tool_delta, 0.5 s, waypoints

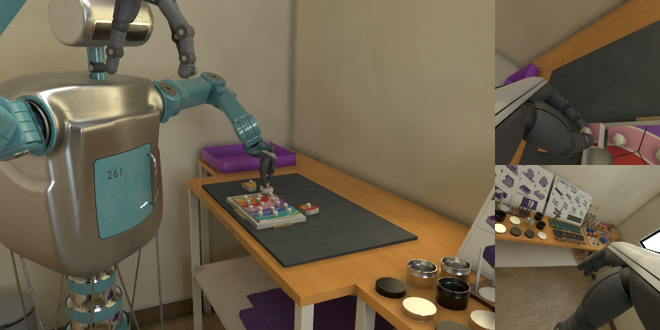R -125 21 558, 0 100 0, 91 0 -41, 96, tips 15 -12 123, 21 106 124, 4 106 125. L 62 427 1362, 0 100 0, -51 0 -86, 3, tips 15 -34 125, 16 -57 126, 7 -45 62. Base. Camera 496, 0 26 97, 100 0 0

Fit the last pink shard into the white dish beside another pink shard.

L501501510500501500497t501491498i501508498m500500500
